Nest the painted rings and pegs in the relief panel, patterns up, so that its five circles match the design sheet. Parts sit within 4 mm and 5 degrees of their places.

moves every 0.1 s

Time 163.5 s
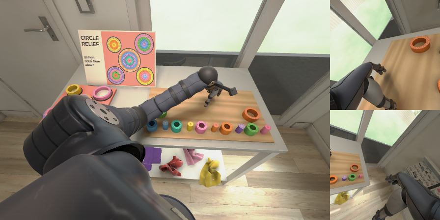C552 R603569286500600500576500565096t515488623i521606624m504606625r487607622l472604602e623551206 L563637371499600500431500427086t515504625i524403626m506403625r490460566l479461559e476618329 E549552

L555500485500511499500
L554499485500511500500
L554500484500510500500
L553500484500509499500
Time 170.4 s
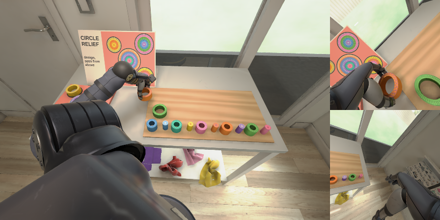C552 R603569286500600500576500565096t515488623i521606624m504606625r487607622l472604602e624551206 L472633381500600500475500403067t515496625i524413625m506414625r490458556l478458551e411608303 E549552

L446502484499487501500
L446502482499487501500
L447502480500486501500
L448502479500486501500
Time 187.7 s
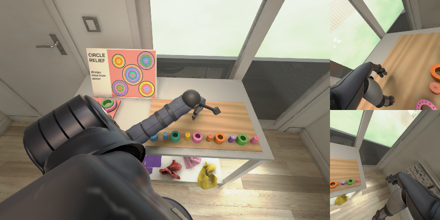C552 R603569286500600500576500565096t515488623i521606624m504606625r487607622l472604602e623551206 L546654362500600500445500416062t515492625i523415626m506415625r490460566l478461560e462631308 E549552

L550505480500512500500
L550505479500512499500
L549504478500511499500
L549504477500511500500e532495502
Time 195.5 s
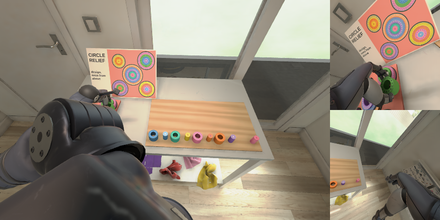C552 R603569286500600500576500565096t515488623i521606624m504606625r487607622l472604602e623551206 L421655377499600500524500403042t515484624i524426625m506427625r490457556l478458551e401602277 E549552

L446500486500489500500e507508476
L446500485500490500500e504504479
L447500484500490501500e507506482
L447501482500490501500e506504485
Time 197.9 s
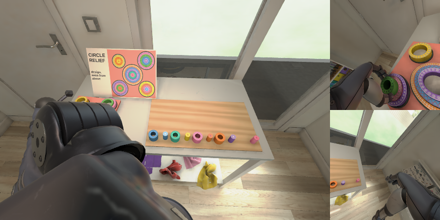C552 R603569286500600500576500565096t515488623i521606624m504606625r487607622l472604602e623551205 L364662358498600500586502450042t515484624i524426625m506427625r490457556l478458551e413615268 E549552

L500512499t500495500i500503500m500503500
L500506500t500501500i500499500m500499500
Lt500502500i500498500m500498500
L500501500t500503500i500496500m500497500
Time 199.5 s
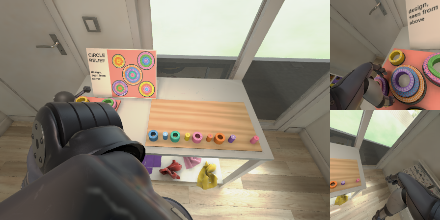C552 R603569286500600500576500565096t515488623i521606624m504606625r487607622l472604602e623551205 L385660368499600500576501436062t515492624i524415626m507414626r490460565l478461559e415617271 E549552

L552500521500514500500
L553500519500514499500
L554500518500514499500
L554500516500514499500
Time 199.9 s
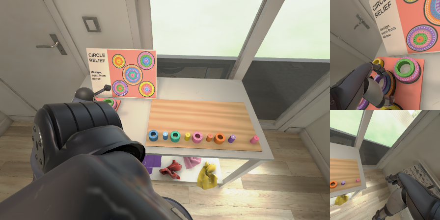C552 R603569286500600500576500565096t515488623i521606624m504606625r487607622l472604602e624551206 L408660376499600500561501421062t515492624i524415626m507414626r490460566l479461559e418620276 E549552

L555500515500514500500e505503513
L555500513500515500500e504503514
L556500510500515499500e506504514
L556500508500515499500
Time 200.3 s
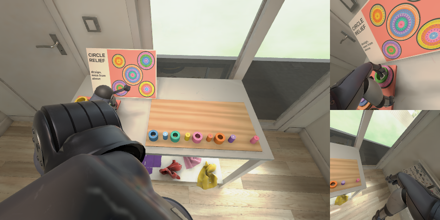C552 R603569286500600500576500565096t515488623i521606624m504606625r487607622l472604602e624551206 L432660382499600500543501410062t515492624i524415626m507414626r490460566l479461559e421622282 E549552

L556499507500516499500
L556500504500516499500
L556500502500516500500
L557500500500516500500
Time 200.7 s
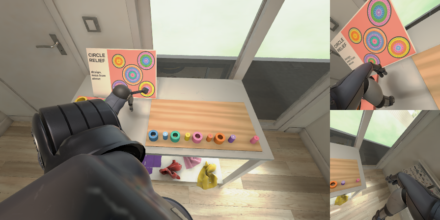C552 R603569286500600500576500565096t515488623i521606624m504606625r487607622l472604602e623551206 L456660384499600500521501402062t515492624i524415626m507414626r490460566l479461559e425624288 E549552

L557500498500516499500
L556500495500516499500
L556500493500516499500e511503515
L556500490500516499500
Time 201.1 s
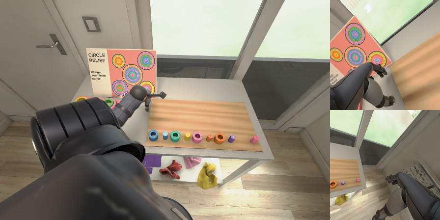C552 R603569286500600500576500565096t515488623i521606624m504606625r487607622l472604602e623551206 L480660382499600501497501400062t515492624i524415626m507414626r490460566l479461559e431626295 E549552

L555500488500516499500
L555499486500516500500
L554500485500516500500
L553500482499516499500
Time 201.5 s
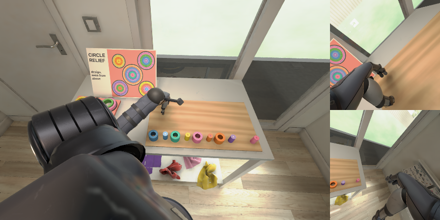C552 R603569286500600500576500565096t515488623i521606624m504606625r487607622l472604602e623551206 L504660376499600501473501404062t515492624i524415626m507414626r490460566l479461559e438628300 E549552

L553500480499516499500
L552500478500516499500
L551500477500516500500
L551500475500516500500
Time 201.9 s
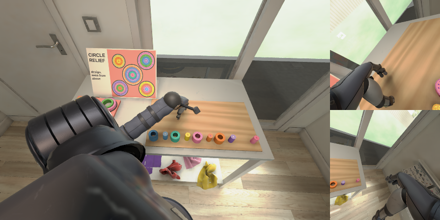C552 R603569286500600500576500565096t515488623i521606624m504606625r487607622l472604602e623551206 L524660368500600500454500411062t515492624i524415626m507414626r490460566l479461559e448630304 E549552

L550500473500515499500
L549500471499515499500
L548499470499515500500
L547499469500515500500
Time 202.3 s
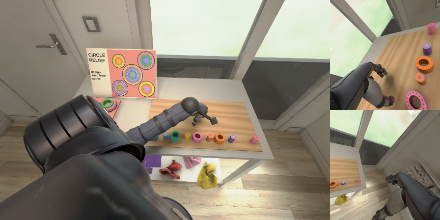C552 R603569286500600500576500565096t515488623i521606624m504606625r487607622l472604602e623551206 L545660357500600500435500424062t515492624i524415626m507414626r490460566l479461559e460632306 E549552

L546500468500515499500
L543500468500514499500
L538500470500512499500
L530501476500509499500
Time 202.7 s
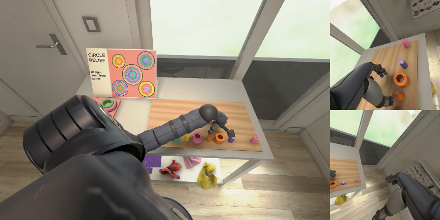C552 R603569286500600500576500565096t515488623i521606624m504606625r487607622l472604602e623551206 L566660342500600500419500441062t515492624i524415626m507414626r490460566l479461559e472632306 E549552

L521502483500507500500
L511502491
hold
hold
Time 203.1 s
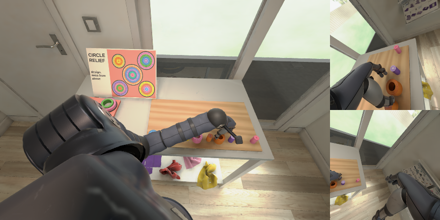C552 R603569286500600500576500565096t515488623i521606624m504606625r487607622l472604602e623551206 L572661337500600501416500446062t515492624i524415626m507414626r490460566l479461559e476632305 E549552

hold
hold
L500508500
L500517500
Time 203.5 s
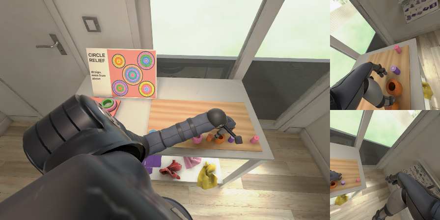C552 R603569286500600500576500565096t515488623i521606624m504606625r487607622l472604602e623551206 L572662337500600500416500446062t515492624i524415626m507414626r490460566l479461559e476632305 E549552

L500520499
L500518499
L499511499
hold
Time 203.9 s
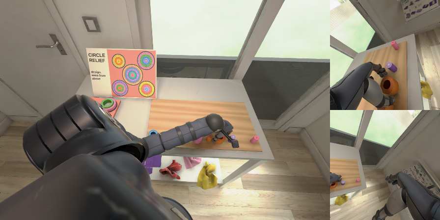C552 R603569286500600500576500565096t515488623i521606624m504606625r487607622l472604602e623551206 L572669337500600500416500446062t515492624i524415626m507414626r490460566l479461559e475633303 E549552

hold
Lt500496500i500504500m500504500
Lt500495500m500505500
Lt500495500i500504500m500505500
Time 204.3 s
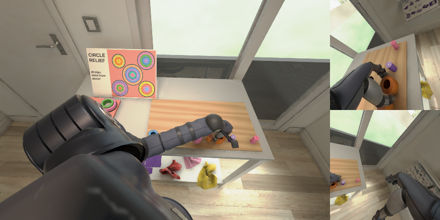C552 R603569286500600500576500565096t515488623i521606624m504606625r487607622l472604602e623551206 L572669337500600500416500446055t515488624i524419626m507418626r490460566l479461559e475633303 E549552

Lt500496500i500505500m500505500
Lt500496500i500505500m500505500
Lt500496500i500505500m500506500
Lt500496500i500506500m500506500
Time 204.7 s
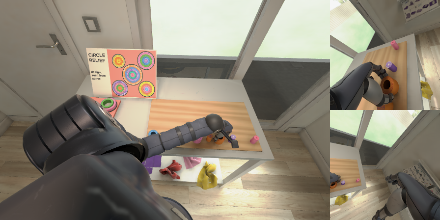C552 R603569286500600500576500565096t515488623i521606624m504606625r487607622l472604602e623551206 L572669337500600500416500446046t515485625i524424626m506424626r490460566l479461559e475633303 E549552

Lt500501500i500501500m500506500
Lt500493499i499503499m500503499
L500500500t501484498i499506499m500505498r500500497l500500497
Lt501477496i499510498m500507497l501500497
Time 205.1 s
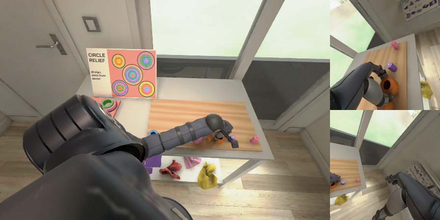C552 R603569286500600500576500565096t515488623i521606624m504606625r487607622l472604602e623551206 L572669337500600500416500446043t515484624i524425625m506426626r490460564l478461558e475633303 E549552

Lt501479496m499508497r500500497
L500497500t501479496i499512498m499511497r500500497l501499498
L500488500l500500498
L500478500m500511497r500500497l500500498
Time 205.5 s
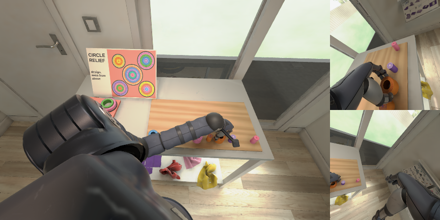C552 R603569286500600500576500565096t515488623i521606624m504606625r487607622l472604602e623551206 L572666337500600500416500446042t515483624i524426625m506426625r491460561l479460555e475633303 E549552

L500468500r500500497l500500498
L500465500499500500500
L500476501r500499498l500499498
hold
